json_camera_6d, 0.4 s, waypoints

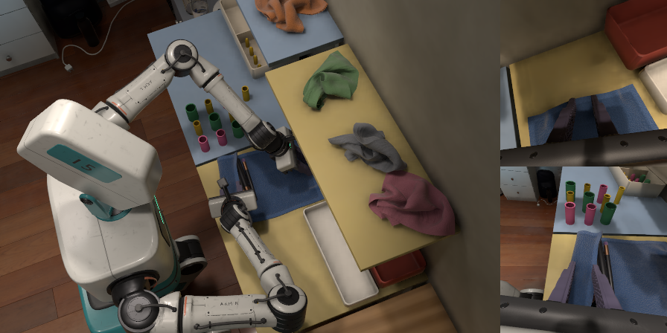R -58 63 1648, -7 -29 96, 98 -21 1, 34. L 181 -1 1681, 57 33 75, 11 87 -47, 32. Base. Camera 1515, -9 -47 -88
{"right": {"position": [-0.058, 0.063, 1.648], "rotation": [-0.195, -0.936, -0.294, 0.978, -0.207, 0.010], "gripper": 0.034}, "left": {"position": [0.181, -0.001, 1.681], "rotation": [0.814, -0.351, -0.463, 0.109, 0.875, -0.472], "gripper": 0.032}, "base": [0.000, 0.000, 0.000]}

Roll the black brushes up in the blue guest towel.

{"right": {"position": [-0.059, 0.066, 1.651], "rotation": [-0.257, -0.922, -0.288, 0.966, -0.248, -0.067], "gripper": 0.029}, "left": {"position": [0.181, 0.000, 1.683], "rotation": [0.815, -0.350, -0.461, 0.109, 0.875, -0.473], "gripper": 0.027}, "base": [0.000, 0.000, 0.000]}
